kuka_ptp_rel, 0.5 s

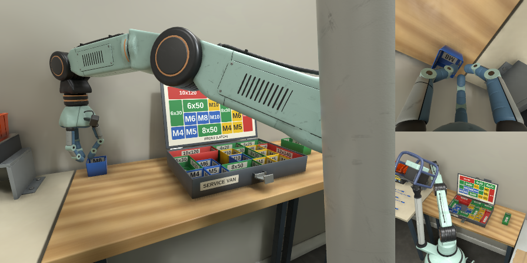R joints -41 53 34 -7 85 -48, 502 434 64, -1 0 -100, 1 100 0, 15, tips 0 -15 146, 13 8 146, -13 8 147. Torso joints 162. Base. Camera -134 351 268, 89 -40 -23, -41 -91 0

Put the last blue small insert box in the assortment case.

PTP_REL {A1 0.16, A2 0.07, A3 2.87, A4 -0.02, A5 -2.93, A6 0.45}
GRIP(4.9)
SET_thumb({thumb_x 0.0, thumb_y 5.7, thumb_z -0.1})
SET_index({index_x -4.3, index_y -2.1, index_z -0.1})
SET_middle({middle_x 3.8, middle_y -3.3, middle_z 0.3})
